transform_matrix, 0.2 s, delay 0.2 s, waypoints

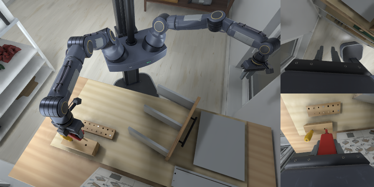R 614 -473 268, 11 -4 -99, 63 77 4, 42. L 598 499 198, 6 -3 -100, -26 -97 1, 26. Base. Camera 923 -269 988, -48 17 -86, 35 94 -2
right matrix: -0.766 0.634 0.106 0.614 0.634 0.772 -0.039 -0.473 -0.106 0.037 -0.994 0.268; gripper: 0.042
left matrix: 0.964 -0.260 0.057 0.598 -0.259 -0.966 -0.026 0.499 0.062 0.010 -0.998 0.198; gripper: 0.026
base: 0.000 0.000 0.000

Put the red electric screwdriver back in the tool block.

right matrix: -0.779 0.615 0.120 0.617 0.609 0.788 -0.087 -0.489 -0.148 0.005 -0.989 0.241; gripper: 0.032
left matrix: 0.965 -0.256 0.055 0.598 -0.256 -0.967 -0.015 0.499 0.057 0.001 -0.998 0.198
base: 0.000 0.000 0.001
